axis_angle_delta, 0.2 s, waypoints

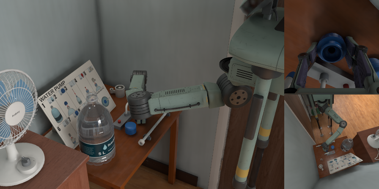R 718 -92 21, 0 0 -100, -62 79 0, 57. Base. Camera -78 1090 1124, 46 -69 -56, -84 -55 -1

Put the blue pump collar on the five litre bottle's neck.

position: -0.1 -0.1 0.8; rotation: -0.09 -0.63 -0.77 0.4; gripper: 5.1
